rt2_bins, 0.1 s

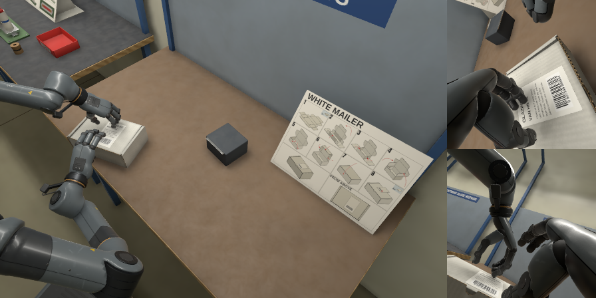R 465 -44 1012, 78 37 -51, 52 8 85, 73, tips 17 2 123, 28 91 125, 6 91 124, -17 91 121. L 590 36 969, 15 22 -96, -47 88 12, 42, tips 16 -17 123, 26 -76 125, 6 -76 124, -15 -76 121. Base. Camera 113 -755 1811, 54 31 -78, 50 -87 0

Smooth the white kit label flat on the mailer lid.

0 128 128 128 128 128 128 62 128 128 128 128 128 128 128 128 128 128 128 128 124 128 124 128 128 128 142 128 128 128 128 129 128 128 128 128 128 128 128 128 128 128
